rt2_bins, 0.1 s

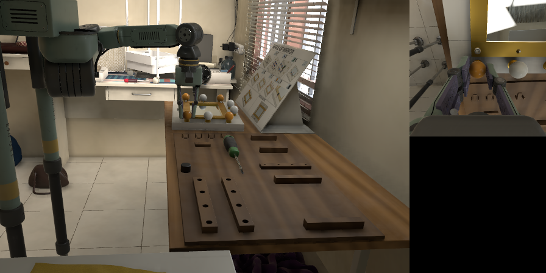R 519 231 60, 1 0 -100, 100 1 1, 27. Base. Camera 493 -881 366, 7 94 -33, 100 -6 5

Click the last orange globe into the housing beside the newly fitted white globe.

0 127 128 129 128 128 128 170 128 128 128
